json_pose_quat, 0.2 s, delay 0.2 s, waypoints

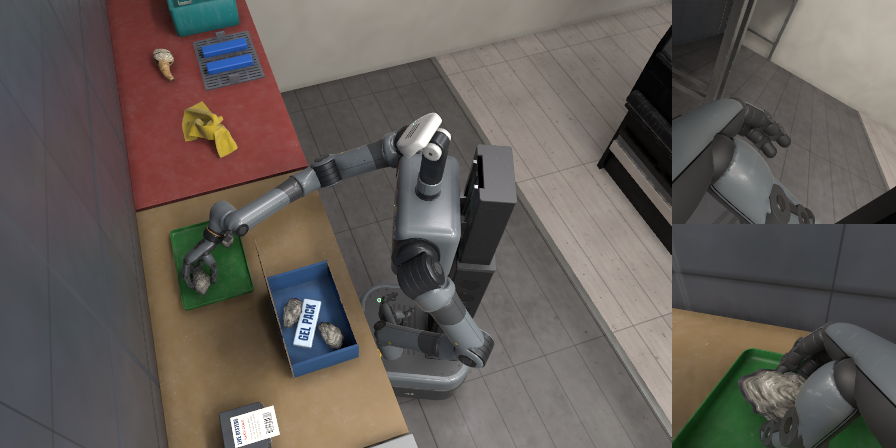R 703 161 845, -15 57 -81, 92 38 10, 42, tips 16 16 123, 26 76 125, 6 71 124, -13 41 64. L 67 27 534, -60 -66 -46, -77 63 10, 65, tips 17 -6 124, 27 -87 125, 6 -87 124, -13 -40 67. Base. Camera 178 909 2343, 7 -55 -83, -99 -10 -2
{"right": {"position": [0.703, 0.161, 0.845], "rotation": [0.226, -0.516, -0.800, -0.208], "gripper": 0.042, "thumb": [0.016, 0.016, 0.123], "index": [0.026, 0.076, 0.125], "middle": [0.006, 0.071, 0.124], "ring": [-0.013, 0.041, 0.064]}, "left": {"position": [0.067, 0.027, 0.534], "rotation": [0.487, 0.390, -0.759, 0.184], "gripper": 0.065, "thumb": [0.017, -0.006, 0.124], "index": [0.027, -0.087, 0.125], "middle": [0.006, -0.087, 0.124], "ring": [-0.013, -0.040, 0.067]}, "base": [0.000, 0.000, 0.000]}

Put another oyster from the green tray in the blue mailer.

{"right": {"position": [0.672, 0.133, 0.897], "gripper": 0.027, "thumb": [0.019, 0.037, 0.119], "index": [0.025, 0.065, 0.123], "middle": [0.006, 0.060, 0.120], "ring": [-0.013, 0.041, 0.059]}, "left": {"position": [0.067, 0.026, 0.534], "gripper": 0.066, "thumb": [0.016, -0.005, 0.124], "index": [0.028, -0.088, 0.125], "middle": [0.006, -0.087, 0.125], "ring": [-0.013, -0.040, 0.066]}}
